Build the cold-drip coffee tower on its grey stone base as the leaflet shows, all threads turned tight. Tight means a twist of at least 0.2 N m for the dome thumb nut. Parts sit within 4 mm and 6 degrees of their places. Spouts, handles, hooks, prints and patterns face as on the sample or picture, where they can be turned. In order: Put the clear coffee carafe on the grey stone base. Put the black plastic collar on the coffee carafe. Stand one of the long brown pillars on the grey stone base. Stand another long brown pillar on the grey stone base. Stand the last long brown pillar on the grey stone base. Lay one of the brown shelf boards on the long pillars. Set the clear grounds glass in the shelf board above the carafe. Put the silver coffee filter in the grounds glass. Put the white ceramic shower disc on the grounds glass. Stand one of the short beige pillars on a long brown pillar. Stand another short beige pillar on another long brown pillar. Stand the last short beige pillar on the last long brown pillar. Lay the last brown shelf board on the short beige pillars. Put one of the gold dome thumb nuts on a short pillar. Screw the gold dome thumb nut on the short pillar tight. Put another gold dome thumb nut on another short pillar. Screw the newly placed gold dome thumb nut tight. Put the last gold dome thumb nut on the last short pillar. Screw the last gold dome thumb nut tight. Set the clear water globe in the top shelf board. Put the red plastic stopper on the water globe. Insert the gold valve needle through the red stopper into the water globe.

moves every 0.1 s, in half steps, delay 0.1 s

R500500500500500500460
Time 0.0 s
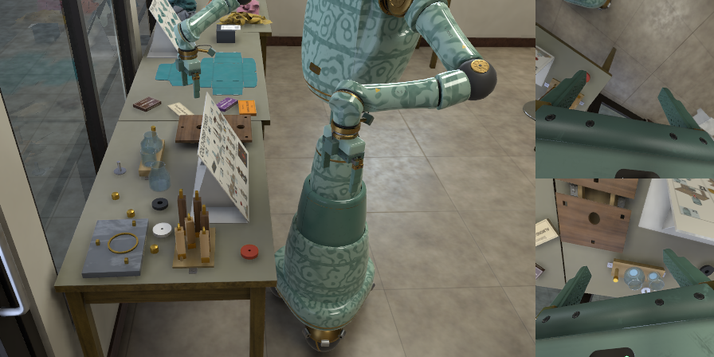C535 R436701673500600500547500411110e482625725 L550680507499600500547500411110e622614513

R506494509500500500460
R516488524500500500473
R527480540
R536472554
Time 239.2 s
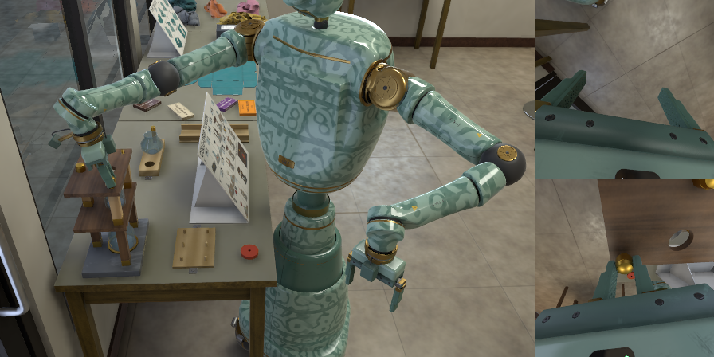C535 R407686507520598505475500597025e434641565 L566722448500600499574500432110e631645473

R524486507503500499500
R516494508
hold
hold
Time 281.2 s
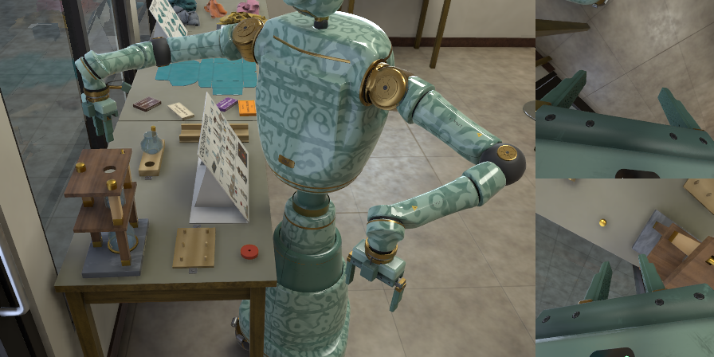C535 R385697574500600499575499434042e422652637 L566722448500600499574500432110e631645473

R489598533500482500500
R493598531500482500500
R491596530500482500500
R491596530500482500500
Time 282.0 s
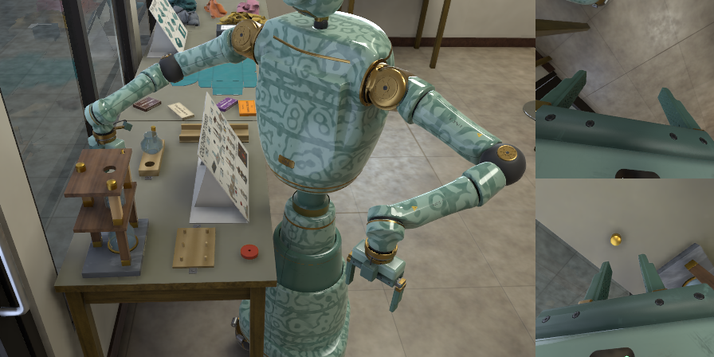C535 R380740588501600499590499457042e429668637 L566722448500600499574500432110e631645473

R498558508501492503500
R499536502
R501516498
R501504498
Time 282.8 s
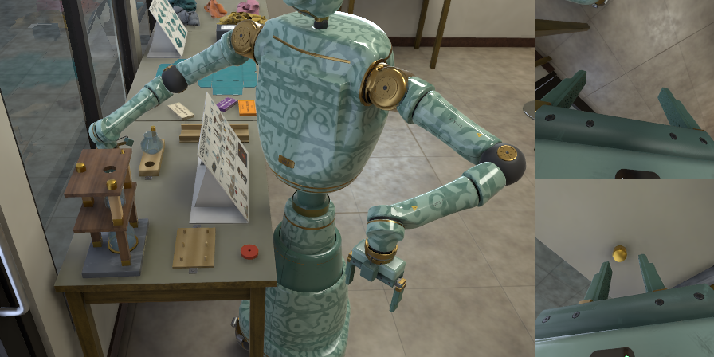C535 R380752589500600500592500461042e430672634 L566722448500600499574500432110e631645473

R491534506498498499500
R497538501
R500532500
R500524500502500501500
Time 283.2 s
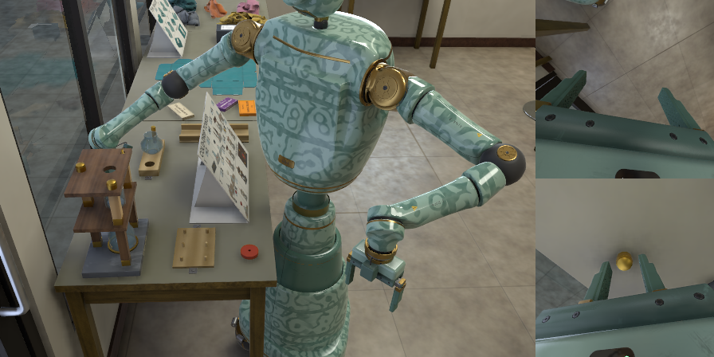C535 R378760590501600499593499462042e432676629 L566722448500600499574500432110e631645473

R500512500
hold
hold
hold
R499500502500500500460
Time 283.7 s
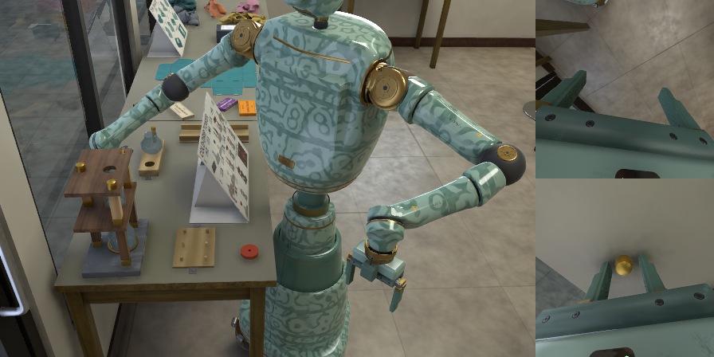C535 R378762590500600500593500462042e432676628 L566722448500600499574500432110e631645473

R499500502500500500460
R500500500500500500475
hold
R500492500
R500482500
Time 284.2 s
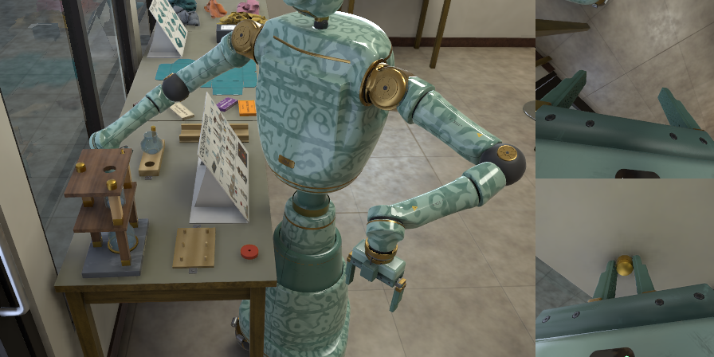C535 R378762590500600500593500462025e432676628 L566722448500600499574500432110e631645473

R502480501
hold
R500496500
hold
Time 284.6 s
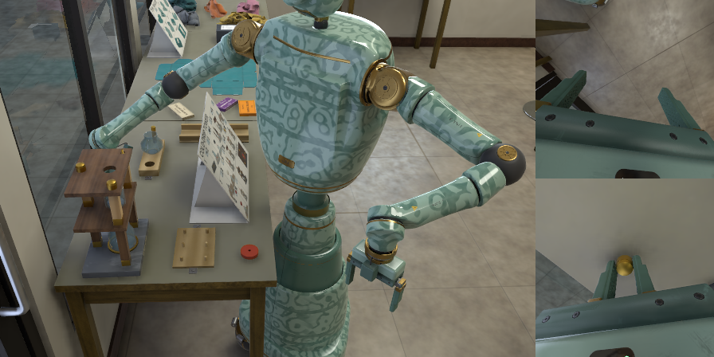C535 R378759590500600500593500462025e431675630 L566722448500600499574500432110e631645473

hold
hold
hold
R500490500e503494499 L500492500e500492500
R500476500e505484499 L500478500e501480503
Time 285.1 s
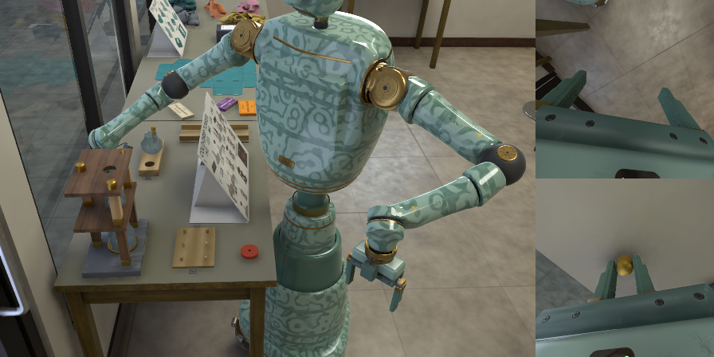C535 R378758590500600500593500462025e432675630 L566722448500600499574500432110e631645473

R499462502e507470497 L502462501e502468504
R502452501e505462499 L502452501e502462504
R502446501e505458503 L500448500e502458504
R500454500e504462500 L500454500e501460503
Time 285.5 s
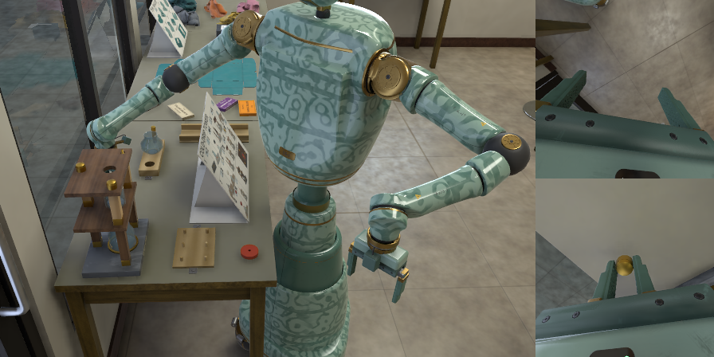C535 R378748590500600500593500462025e433667630 L566712448500600499574500432110e632637474

R500460500e504466498 L500460500e501464503
R500464500e505466496 L500464500e501468503
R500464500e505466496 L501464503e501466503
R500464500e505466496 L501464503e501466503
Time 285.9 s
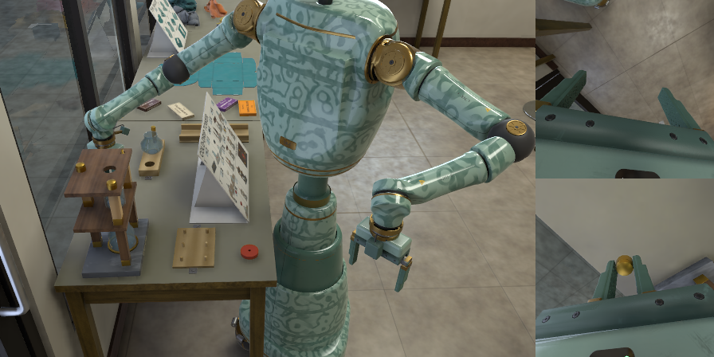C535 R378740590500600500593500462025e433660629 L567704448500600499574500432110e632629474

R502462501e505466499 L500462500e499464502
R502462501e505464499 L500462500e499464502
R500462500e505464496 L500462500e499464502
R500466500e505466491 L500466500e499466502
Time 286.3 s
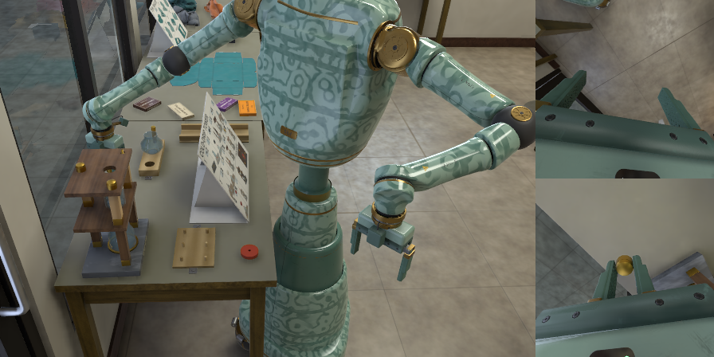C535 R378733590500600500593500462025e434654629 L566696448500600499574500432110e632623474

R500476500e507472488 L500478500e497472501
Re505488491
hold
hold
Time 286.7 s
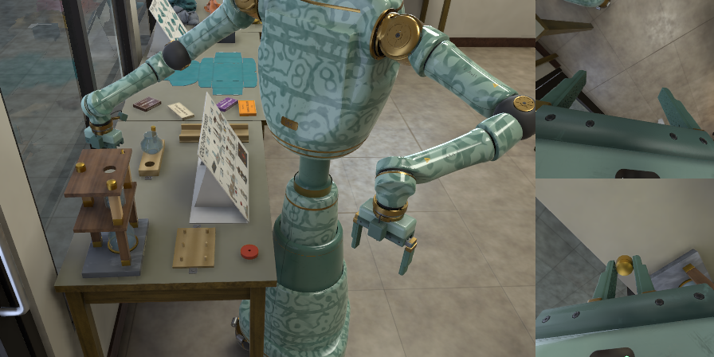C535 R378729590500600500593500462025e435649626 L566693448500600500574500433110e631618474

hold
hold
R506478494 L502498501
R512456484
R519434476
